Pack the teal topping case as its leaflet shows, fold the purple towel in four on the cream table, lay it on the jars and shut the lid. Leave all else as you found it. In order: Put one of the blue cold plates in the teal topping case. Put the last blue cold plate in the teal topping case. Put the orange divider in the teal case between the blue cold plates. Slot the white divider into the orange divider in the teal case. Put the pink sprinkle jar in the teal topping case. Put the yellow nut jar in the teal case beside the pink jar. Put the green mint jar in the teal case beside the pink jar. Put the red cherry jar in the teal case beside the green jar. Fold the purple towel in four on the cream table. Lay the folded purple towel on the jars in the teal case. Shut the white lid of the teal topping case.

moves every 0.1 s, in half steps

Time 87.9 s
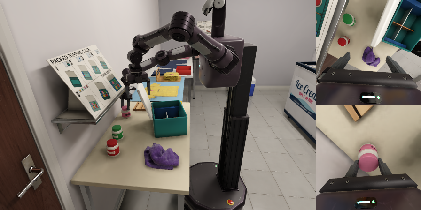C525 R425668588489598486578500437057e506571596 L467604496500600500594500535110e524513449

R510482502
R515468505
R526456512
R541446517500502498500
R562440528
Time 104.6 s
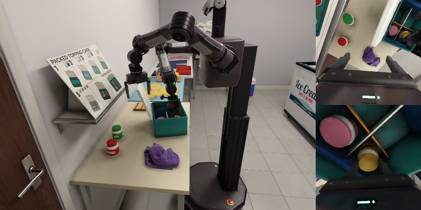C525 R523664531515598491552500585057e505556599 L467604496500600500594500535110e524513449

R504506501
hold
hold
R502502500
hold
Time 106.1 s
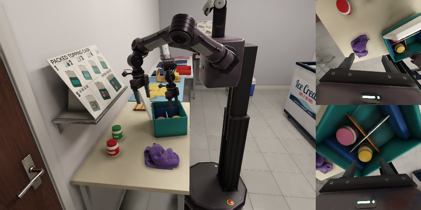C525 R521646537514599491552500585067e509543610 L475607486513599494552499586083e523515447

R467492607502500502500 L524516485493436486500e490514500
R467496614503500505500 L521520488497436487500e490514498
R468496612503500505500 L517524489497436487500e490524490
R470494610503500505500 L516528491499436485500e485536483
R468496612505500505500e562506575 L511530496501436486500
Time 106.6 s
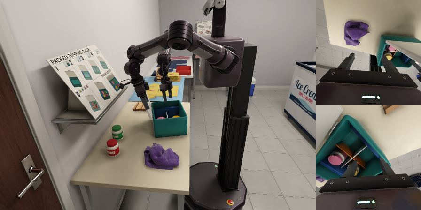C525 R510644571510599493552501585067e523539635 L480614483529596504486500599083e521520444

R466500611505500505500e564522573 L506534499503436486500
R464506611507500508500 L501538504505436487500
R460512608506500510500e557526549 L496538509507436487500
R457516597506500510500e542528534 L489542512508438490500
R460516581506500510500e528520520 L483544515510438490500
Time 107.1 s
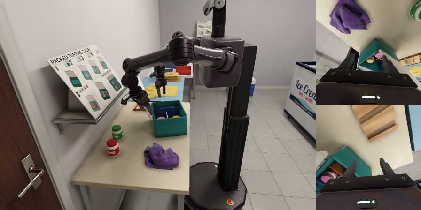C525 R499647600503600497552501585067e540546651 L478625485531591529432499574083e521534433

R471512557507500508500e516516512 L475546519510436490500
R483506533505500505500e509518508 L469548522512436492500
R493502515 L462546525513436495500
L455548527513436497500
R502498498 L444548531513436497500
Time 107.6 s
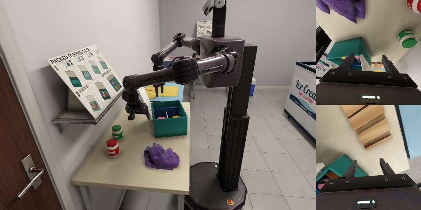C525 R496649606500600500552500585067e544549654 L467638492512584552402500521083e524551425

L436548533515436499500
L427546535514436503500
L421544536514436503500
L414542539515434505500
L408540538513436507500
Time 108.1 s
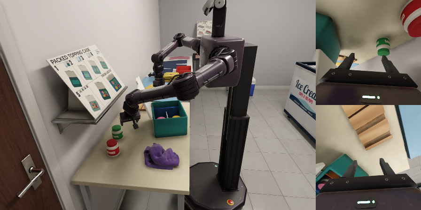C525 R496649606500600500552500585067e544549653 L445651502475577559408500461083e525568425

L411534534510442508500
L422526530510450508500
L444518521507464506500
L466508513503478505500
L486502507501490504500
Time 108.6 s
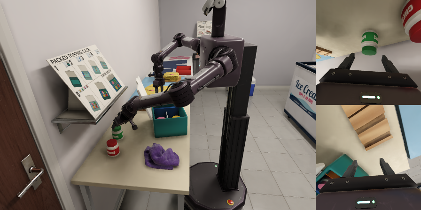C525 R496649606500600500552500585067e544549653 L428657508452571551427500432083e521578433

L497500503
hold
hold
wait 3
R503498497 L504496499
L504496499500498500500
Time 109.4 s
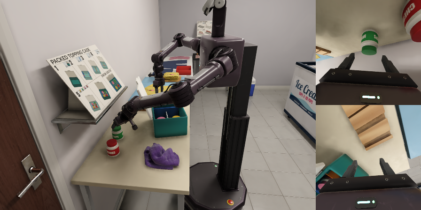C525 R496649606500600500552500585067e544549653 L428657508452571551427500431083e521579434

hold
L504498499
hold
L502500500
L495508505e486498517
L487518512e481506531
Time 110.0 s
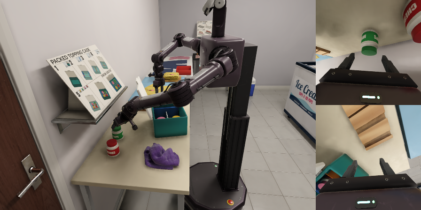C525 R496649606500600500552500585067e544549653 L427659509451571551428500431083e520579435

L477526520
L474532525502500500500
L479530522
L486520515
R502498498 L494510507
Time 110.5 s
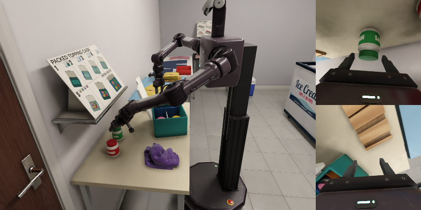C525 R496649606500600500552500585067e544549653 L421666514452571551428501431083e516583445

L502502500
hold
L503496497500500502460
L502498498500500500460
L502498498500500500460
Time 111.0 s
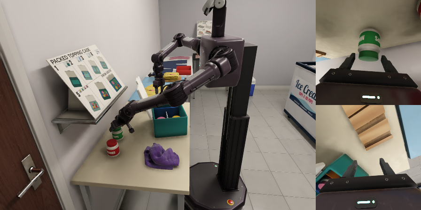C525 R496649606500600500552500585067e544549653 L421666514451571551428500431072e516584446

L502498498500500500460
L502498498500500500460
L502498498500500500490
L502498498500500500490
L502498498500500500490
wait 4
L508488493
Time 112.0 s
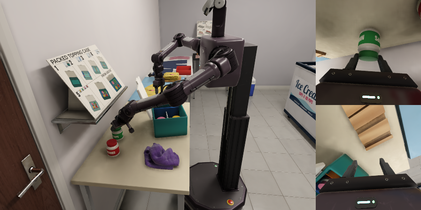C525 R495649606500600500552500585067e544549653 L421666514451571551428500431057e516584446

L515474487
L529460478
L546454467498500500500
L565452457498502498500e533470431
L578450451498502498500e543464425
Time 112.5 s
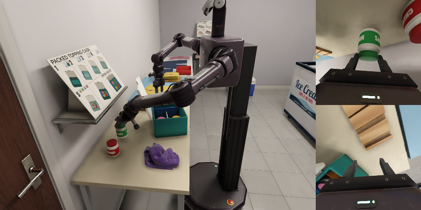C525 R496649606500600500552500585067e544549653 L433656506452572550427500431057e522578432

L587454449497500495500e550462427
L588452453495500495500
L590450460493502492500
L592448464491500492500
L592446473491500492500
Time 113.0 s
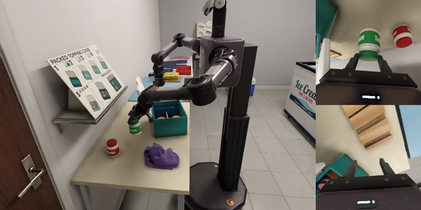C525 R496649606500600500552500585067e544549653 L457642494456578545428500431057e538568413

L596448482492502490500
L595446496492502490500
L594448508493500492500
L590450528495500495500e517478489
L584454547e495482503
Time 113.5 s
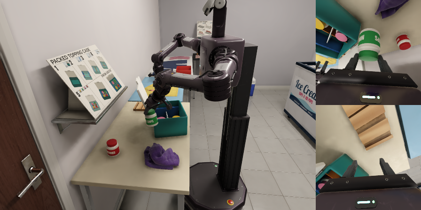C525 R496649606500600500552500585067e544549653 L482629497462583541427500431057e549561406

L574460567
L562468583503500503500
L547476596507500506500
L535484604510500508500
L524492605510502510500
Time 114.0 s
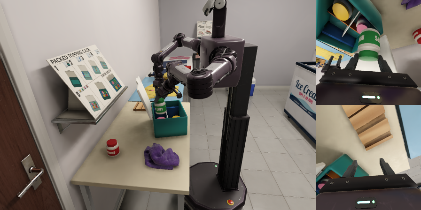C525 R495649606500600500552500585067e544549653 L495622521458579545428500431057e536562414

L516500608510502510500e419520575
L508506606510500508500e425520584
L504512605509500508500e432526590
L499516598507500508500e444530590
L496514587507500506500e459526577
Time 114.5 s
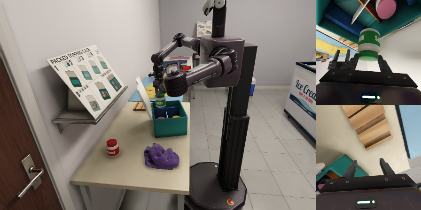C525 R495649606500600500552500585067e543549653 L496626550452572550427500431057e516568438

L495510560
L497504534502500502500
L499502512502500502500
hold
hold
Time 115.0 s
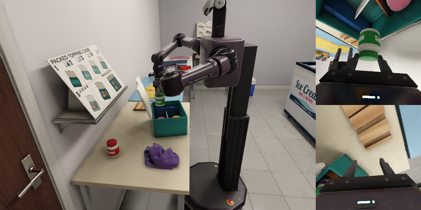C525 R496649606500600500552500585067e543549653 L495627557451571552427500431057e512572446

hold
hold
L502512498
L501528496
L501552494
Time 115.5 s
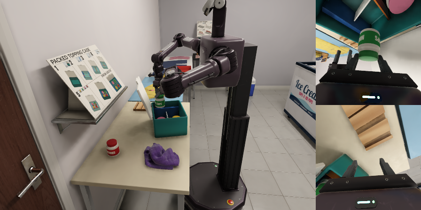C525 R496649606500600500552500585067e544549653 L495632557451570552427500431057e513573445

L501570494e512524492
L503582497500500500500e506522499
L503584497e505522505
L502582498e504524509
L502576498e503524515
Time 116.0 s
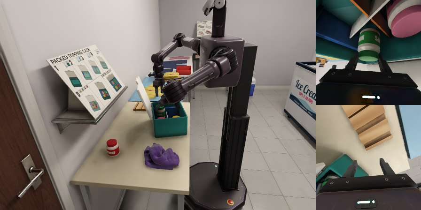C525 R495649606500600500552500585067e544549653 L495655557451571551428500431057e515580446

L503560497e501518513
L505540497
L504524499
L502518498500500500510
L502508498
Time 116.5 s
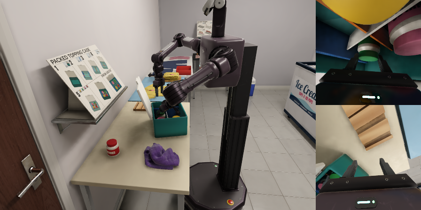C525 R496649606500600500552500585067e543549653 L495664557451571551428500431057e515584448

hold
hold
hold
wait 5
L501500496
hold
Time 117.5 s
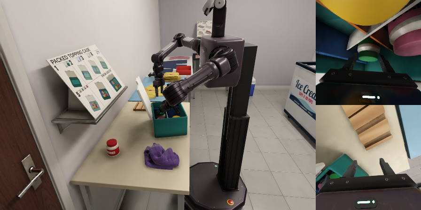C525 R496649606500600500552500585067e543549653 L495664557451571551427500431067e515584448

hold
hold
L502486498
L502470498
L502448498e496480489
L503430497500500500515e497476485
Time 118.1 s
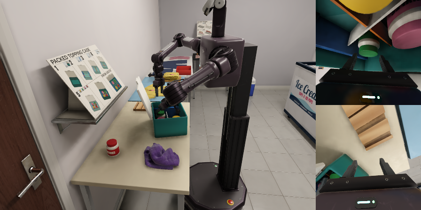C525 R496649606500600500552500585067e543549653 L495658556451571551428500431067e515582446

L504422489e500474480
L509428475e506474471
L520446447e520470447
L526466416500498500500e540468421
L523478392498498498500e562466403
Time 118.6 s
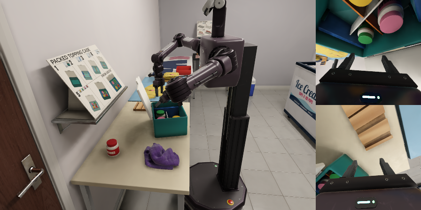C525 R495649606500600500552500585067e543549653 L498642545451571551428500431082e520574433

L515484384498498498500e581462401
L498488385498498498500
L481490389497498497500
L463496394497498497500
L448498399497496497500
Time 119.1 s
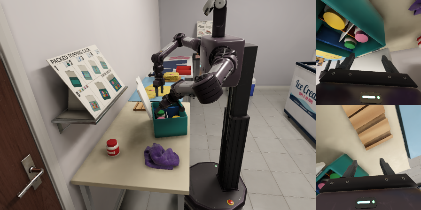C525 R496649606500600500552500585067e543549653 L495639515452573548429500429082e544564409

L437504405497496497500
L427506413497496497500e525482489
L417510419497496495500e500484500
L412512426495494495500
L410516436495494497500
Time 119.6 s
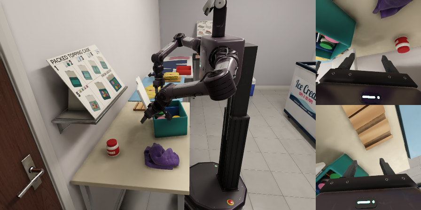C525 R495649606500600500552500585067e543549653 L474641491453577544432501427082e551560406

L408520441497496497500
L407524445497496497500
L405528449497496497500
L401530454495496497500e434506541
L404534459495494495500e426508552
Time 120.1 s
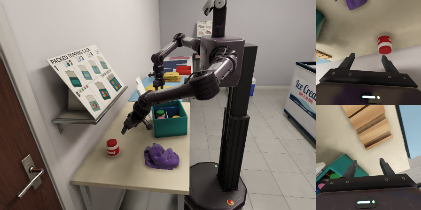C525 R496649606500600500552500585067e544549653 L447649477455580540435500424082e538562413

L409532464497494497500e433512553
L425532470497496497500
L449522479
L472512488
L487504493
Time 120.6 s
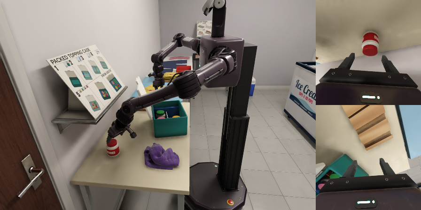C525 R495649606500600500552500585067e544549653 L429656470456582537437501423082e525565424

L497500497
L500500498500498500500
hold
hold
L504498499
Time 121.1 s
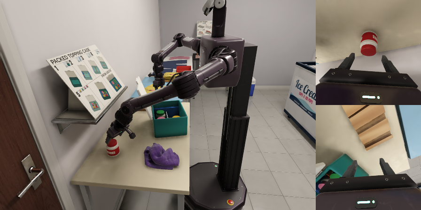C525 R495649606500600500552500585067e544549653 L428656469456582536437501422082e525565424

L504500501
L497508503
L490518508498500502500
L484530515
L482538517
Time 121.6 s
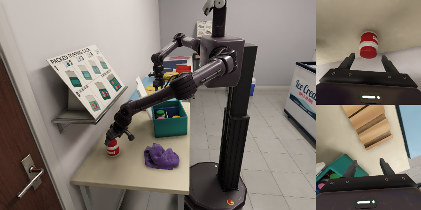C525 R496649606500600500552500585067e544549653 L425662472455582536437500422082e522568428

L484532515
L487522512
L495512505
hold
hold
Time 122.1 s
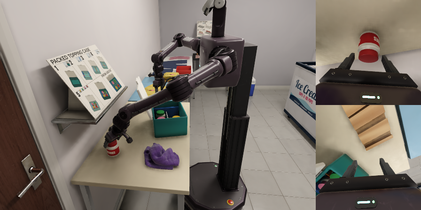C525 R496649606500600500552500585067e544549653 L422667474455582536437499422082e519572433

L504498499500500500460
L502498498500500500460
L502498500500500500460
hold
hold
L504498499500500500460
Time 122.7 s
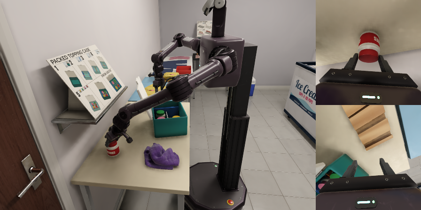C525 R495649606500600500552500585067e544549653 L422666474455582536437499422058e519572433

L502498498500500500460
L502498498500500500490
L502498498500500500490
L502498498500500500490
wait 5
L507486495
L516472493
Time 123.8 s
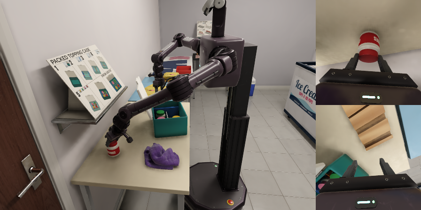C525 R495649606500600500552500585067e544549653 L423665473456582535437500422057e519572433

L529456496502504502500
L549446502502508502500
L571442511500514500500e535460452
L588442519500520500500e543460450
L595444524500522500500e547470453
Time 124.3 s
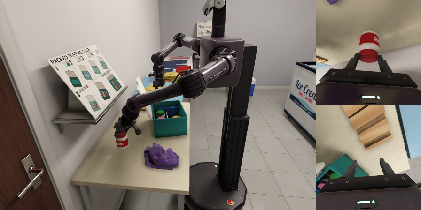C525 R496649606500600500552500585067e544549653 L440651475459582540429499430057e530562419

L597446527500522498500e550470460
L594444528502524498500
L594446528502524500500
L596448531500524500500
L597450535500526500500
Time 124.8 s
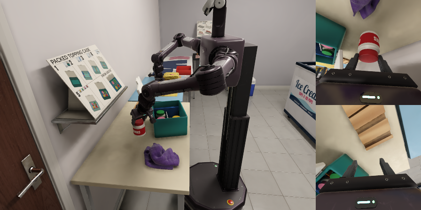C525 R496649606500600500552500585067e544549653 L466637483469582548415499447057e544556409

L594450539500528500500
L593452543500530500500
L593456551500532500500e518484492
L590460558502534500500
L586466566502536498500
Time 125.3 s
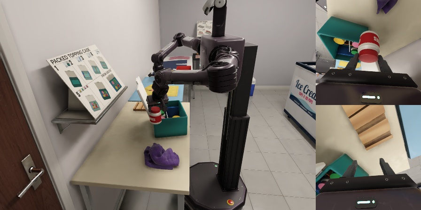C525 R496649606500600500552500585067e543548653 L491626497485582555403499474057e553553405

L581474573500536498500
L569480580500536500500
L562488585500536500500
L554496589500536500500e423486545
L550500592500536500500e416484560
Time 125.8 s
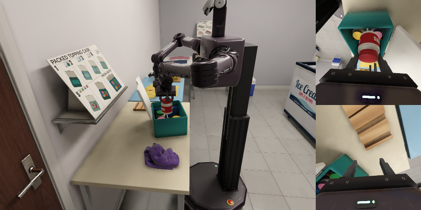C525 R495649606500600500552500585067e543549653 L508623520505582557400500509057e539551412

L543504597500536500500e409490572
L538506600502536500500e411498583
L536510600502534500500e417500591
L534512597500532500500e426504599
L533510593500530500500e437504601
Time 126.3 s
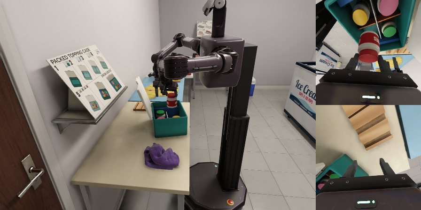C525 R495649606500600500552500585067e543549653 L518626547523582552409500540057e516550436

L529508582502526500500e454502592
L520504558502520500500
L514502532502512500500
L508498512
hold
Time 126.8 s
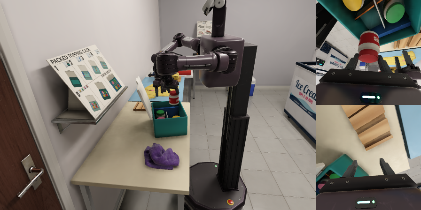C525 R496649606500600500552500585067e543549653 L522627559530582549414500552057e508550452

L500498498500500500500
L500498498
L502498498
hold
L503498497
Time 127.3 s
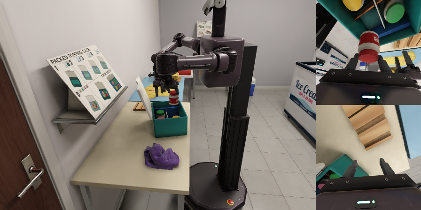C525 R496649606500600500552500585067e543549653 L521627559530582549415500552057e508550452

L503508497
L502520498
L500540498
L500558498
L502566498
